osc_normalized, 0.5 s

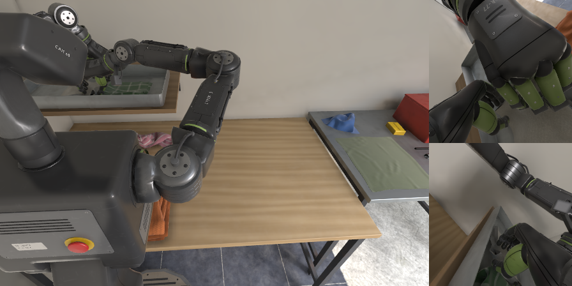R 470 104 398, 31 34 -89, -11 94 32, 29, tips 15 25 124, 21 69 125, 4 69 125, -12 70 122, -28 71 110. L 576 107 401, 25 34 -91, -10 94 33, 29, tips 15 -25 124, 21 -69 125, 4 -69 125, -13 -69 122, -28 -71 109. Base. Camera -272 -268 777, 76 -6 -65, -6 -100 1

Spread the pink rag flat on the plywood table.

[-0.016, -0.064, 0.195, -0.203, -0.002, -0.069, 0.08, -0.001, -0.045, 0.002, 0.000, 0.033, 0.001, 0.000, 0.032, 0.000, -0.001, 0.038, 0.000, 0.000, 0.032, 0.000, -0.002, -0.063, 0.197, -0.202, -0.002, -0.055, 0.08, -0.001, 0.037, -0.002, 0.000, -0.044, 0.000, 0.000, -0.032, -0.001, 0.000, -0.041, 0.000, 0.000, -0.032, 0.000, 0.000, 0.000, 0.000]
